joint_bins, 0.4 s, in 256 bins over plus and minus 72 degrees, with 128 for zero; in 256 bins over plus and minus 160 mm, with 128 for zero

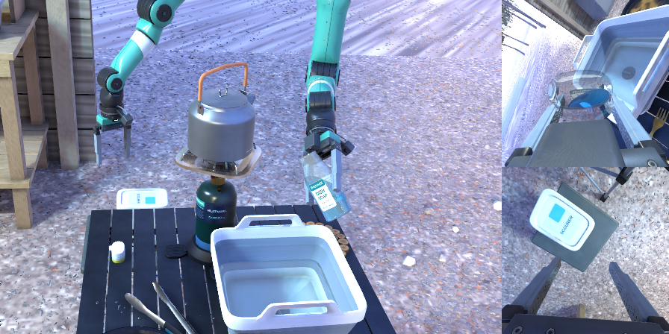R joints 9 44 3 2 -45 91, 383 -252 52, 2 2 -100, 98 -19 2, 80. L joints 33 -2 102 -10 -39 -42, 381 483 268, 67 58 -47, 10 -70 -71, 68. Torso joints 381. Base. Camera 1309 1019 902, -68 -54 -48, -66 75 8

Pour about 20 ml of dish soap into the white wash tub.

128 128 128 128 128 128 255 129 157 85 120 143 110 185 128 128 128 128
